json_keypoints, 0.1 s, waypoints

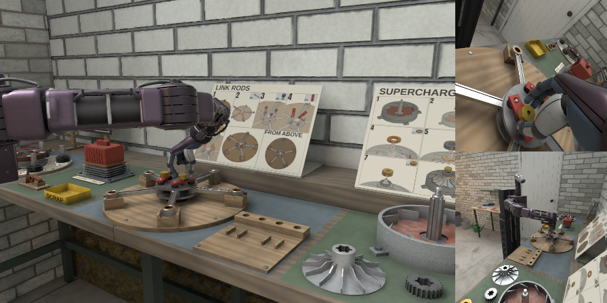R 519 -102 93, 0 1 -100, -42 91 1, 28, tips 13 19 104, 20 59 105, 5 59 105, -9 33 55, -18 33 50. Base. Camera -120 -917 384, 69 69 -22, 70 -71 -1
{"arm": {"points": [519.1, -102.9, 213.0, 528.9, -123.9, 92.8, 508.6, -80.2, 93.1], "thumb": [12.8, 18.7, 104.4], "index": [20.0, 59.3, 105.2], "middle": [5.4, 59.4, 104.6], "ring": [-8.7, 33.5, 55.5], "little": [-18.2, 32.7, 50.1]}, "base": [0.0, 0.0, 0.000]}

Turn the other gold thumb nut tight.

{"arm": {"points": [520.0, -102.5, 212.7, 529.2, -122.8, 92.7, 510.2, -81.5, 92.8], "thumb": [12.8, 21.7, 104.4], "index": [20.0, 56.8, 105.1], "middle": [5.5, 57.4, 104.6], "ring": [-8.8, 34.1, 54.7], "little": [-17.4, 32.7, 49.4]}, "base": [-0.2, 0.5, -0.001]}
